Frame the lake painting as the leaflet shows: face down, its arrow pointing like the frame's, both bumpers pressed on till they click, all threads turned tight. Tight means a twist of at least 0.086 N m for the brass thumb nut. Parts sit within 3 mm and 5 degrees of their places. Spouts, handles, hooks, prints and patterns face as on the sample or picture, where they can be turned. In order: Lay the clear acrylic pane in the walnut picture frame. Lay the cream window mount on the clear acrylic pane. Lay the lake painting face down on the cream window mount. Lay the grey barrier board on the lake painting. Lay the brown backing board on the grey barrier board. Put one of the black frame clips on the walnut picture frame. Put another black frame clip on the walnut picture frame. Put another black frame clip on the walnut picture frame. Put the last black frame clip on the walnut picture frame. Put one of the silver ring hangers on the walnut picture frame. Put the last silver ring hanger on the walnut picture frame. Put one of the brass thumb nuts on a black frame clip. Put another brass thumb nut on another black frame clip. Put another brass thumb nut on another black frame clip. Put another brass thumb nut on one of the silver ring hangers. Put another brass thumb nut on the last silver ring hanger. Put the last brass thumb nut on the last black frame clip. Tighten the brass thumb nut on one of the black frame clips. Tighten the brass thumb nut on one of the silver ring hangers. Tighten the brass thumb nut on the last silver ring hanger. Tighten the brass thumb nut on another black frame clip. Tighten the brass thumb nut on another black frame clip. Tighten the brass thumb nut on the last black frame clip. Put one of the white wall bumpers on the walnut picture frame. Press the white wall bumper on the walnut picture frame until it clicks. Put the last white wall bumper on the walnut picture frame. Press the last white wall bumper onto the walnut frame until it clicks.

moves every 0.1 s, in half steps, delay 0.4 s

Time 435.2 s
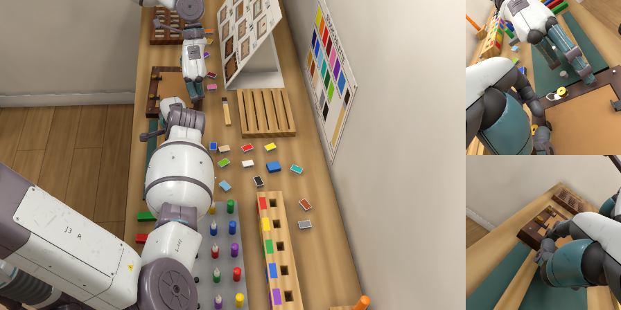C549 R465742480494597522482477596000t544596617i540636649m507550580e472685331 L476737510501600498485502599007t524461633i526422635m509445593e380634564

L501504509500514500500
L503502505500516500500
L502500503501514502500
L503490501501510502500
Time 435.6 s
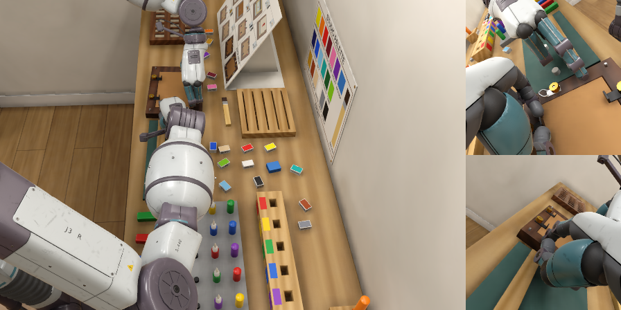C549 R465742480494597522482477596000t544596617i540636649m507550580e472685331 L476741511501600498488502599007t524461633i526422635m509445593e381636564

L503482501498502501500
L507484503498484501500
L513490506500468500500
L518494510500452500500
